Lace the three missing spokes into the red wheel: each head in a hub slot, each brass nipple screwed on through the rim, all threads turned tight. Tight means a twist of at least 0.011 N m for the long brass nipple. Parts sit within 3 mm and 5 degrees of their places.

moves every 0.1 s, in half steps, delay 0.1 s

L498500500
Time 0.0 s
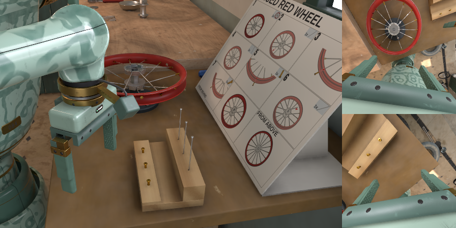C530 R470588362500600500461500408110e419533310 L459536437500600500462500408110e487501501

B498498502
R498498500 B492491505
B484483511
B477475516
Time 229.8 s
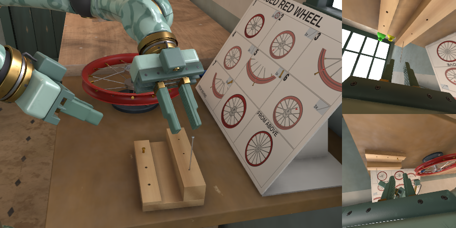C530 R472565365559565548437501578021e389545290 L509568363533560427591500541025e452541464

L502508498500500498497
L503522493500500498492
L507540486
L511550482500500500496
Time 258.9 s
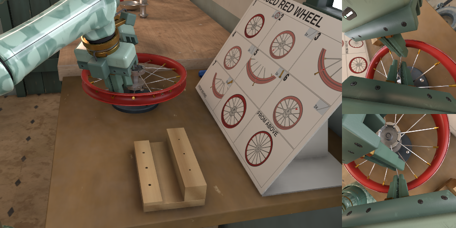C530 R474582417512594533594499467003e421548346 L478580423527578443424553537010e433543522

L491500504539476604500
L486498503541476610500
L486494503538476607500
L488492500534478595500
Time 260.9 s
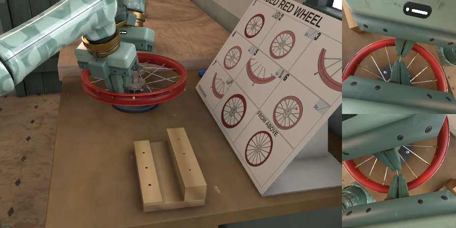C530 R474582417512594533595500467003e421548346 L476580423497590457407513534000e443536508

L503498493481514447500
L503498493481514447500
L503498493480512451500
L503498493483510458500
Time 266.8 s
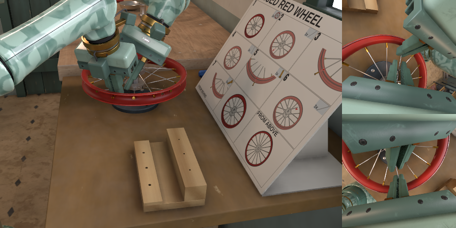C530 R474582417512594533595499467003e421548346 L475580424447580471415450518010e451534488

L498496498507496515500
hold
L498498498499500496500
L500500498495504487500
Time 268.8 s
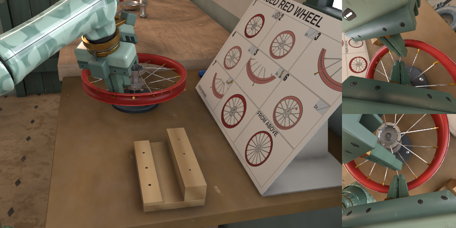C530 R474582417512594533595500467003e421548346 L478579423533573440431562537000e432541523

hold
hold
L500502500504498507500
R500500498 L498504502513492536500
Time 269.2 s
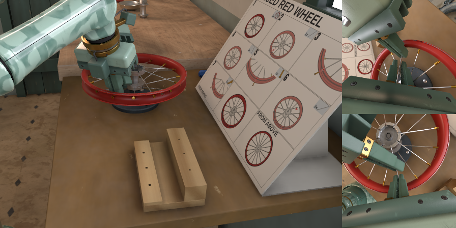C530 R474582417512594533595500467003e421548346 L478579422538568437437569536010e431542525

L497504505526484566500
L493504504535480591500
L489502504539478604500
L488498502540476608500
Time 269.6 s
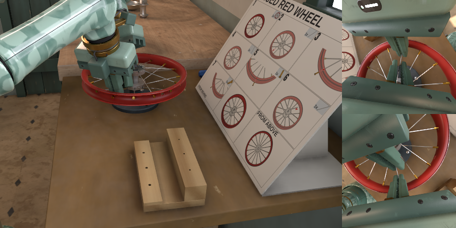C530 R474582417512594533594499467003e421548346 L477581423509587452412529536010e440537514

L488494502538474607500
L488494500534478597500
L492492500528482580500
L496494499517488545500
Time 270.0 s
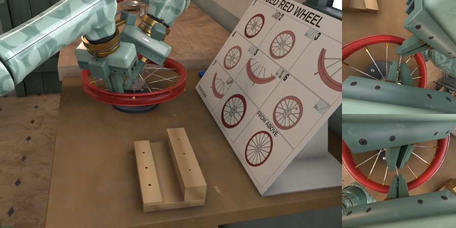C530 R474582417512594533594499467003e421548346 L475580424447580471415450518010e451533488

L498496498
hold
hold
L500500500500500500500
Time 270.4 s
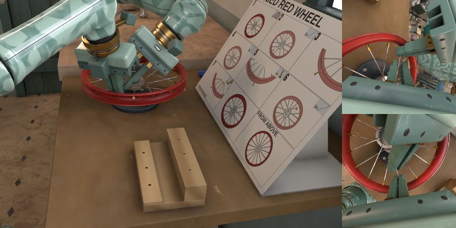C530 R474582417512594533595499467003e421548346 L474579424433569473427433510010e452534479

hold
L498500500
L498500500500500500490
hold
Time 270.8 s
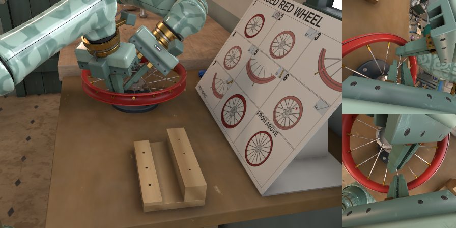C530 R474582417512594533595499467003e421548346 L475579424433569473427433510010e452534479

hold
hold
L498500500499500496500
L500500500495504485500
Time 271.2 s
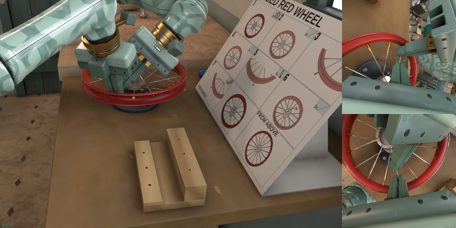C530 R474582417512594533595499467003e421548346 L475579424433569473427433510000e452534479

L500502500490508471500
L502502500485510458500
L502502500482512451500
L504502499481512449500
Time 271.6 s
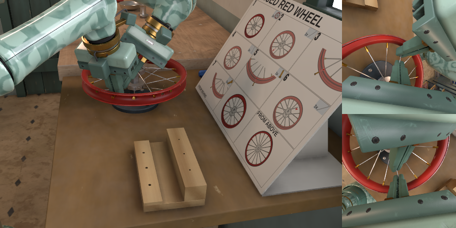C530 R474582417512594533595500467003e421548346 L475580424450582471413454519000e451533488

L504502499481512449500
L504502499481512449500
L504502499481512449500
L504502499481512447500e471506559
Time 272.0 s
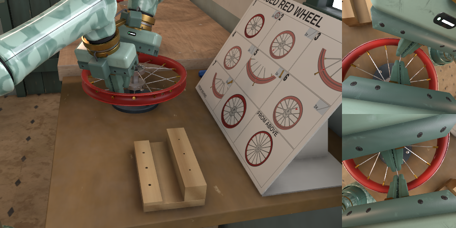C530 R474582417512594533595499467003e421548346 L476580423481591462405493530000e446534502

L504500497481512447500
L504500497480512449500
L505500497480512449500
L505500497481512447500
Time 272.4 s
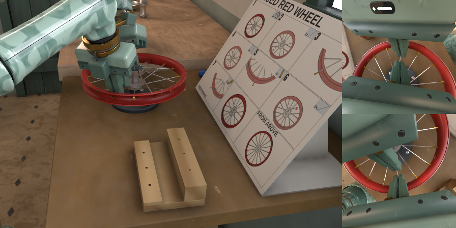C530 R474582417512594533595499467003e421548346 L477580423513586450413534536000e439536514

L505500497482512451500
L504500497483510458500
L502500498488508470510
L502500498493504485500
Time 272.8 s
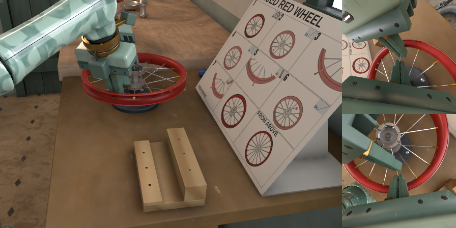C530 R474582417512594533595499467003e421548346 L478579423536570439434566536005e432541523

hold
hold
L498500500504498509500
L498504502517490542500
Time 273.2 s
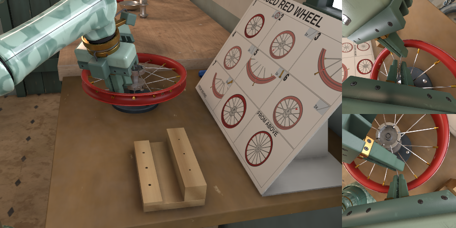C530 R474582417512594533594499467003e421548346 L478580423537568437436568536010e431542525

L496506503527484574500e552462436
L493504504535480595500
L489500504539476604500
L486496503540476608500
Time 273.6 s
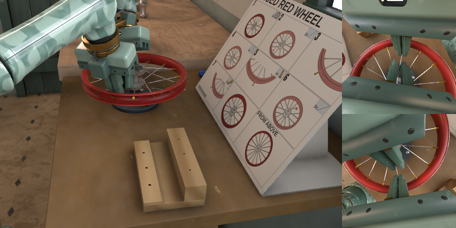C530 R474582417512594533595499467003e421548346 L477581424498590456407515534010e440536513

L486494501537476605500
L488492500533478593500
L492494500527484574490
L496494499514492540500
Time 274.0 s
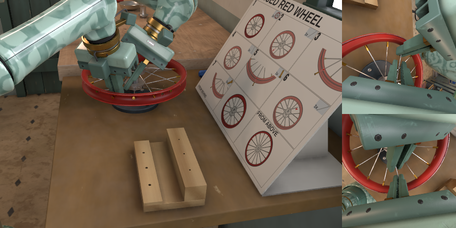C530 R474582417512594533595499467003e421548346 L475580424440575472420441514010e451533487

L498498498504496511500
hold
L500500500499502496500
L500500500495504485500
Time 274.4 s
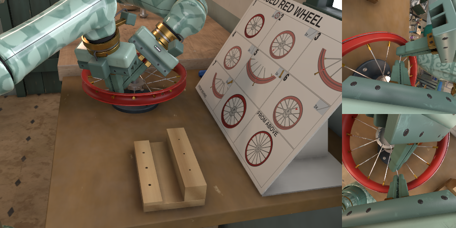C530 R474582417512594533595499467003e421548346 L475579424433569473427433510000e452533479

L502502500490506469500
L502502500485510458500
L504502499482512451500
L504502499481512449500
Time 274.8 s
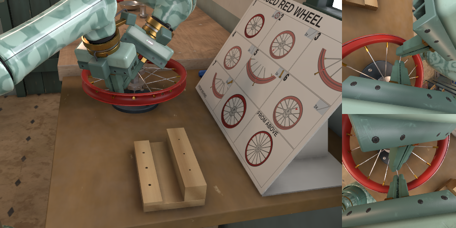C530 R474582417512594533595500467003e421548346 L475580424450581471414453519000e451532488

L504502497481512449500
L504500497481512449500
L504500497481512449500
L504500497481512449500
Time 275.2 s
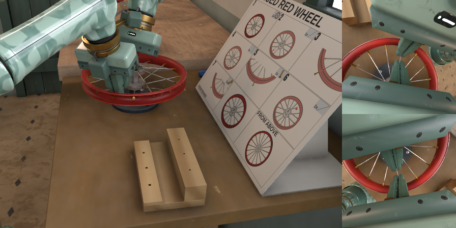C530 R474582417512594533595500467003e421548346 L476580424482591462405493530000e446533502

L504500497481512449500
L504498497480512449500
L505498497480512449500
L505498497481512449500
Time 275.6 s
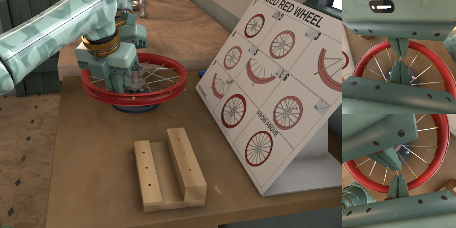C530 R474582417512594533595500467003e421548346 L477580423513586450414535537000e439536514

L503498495482512451500
L503498495483510458500
L501498496488508470510
L499500496493504485500
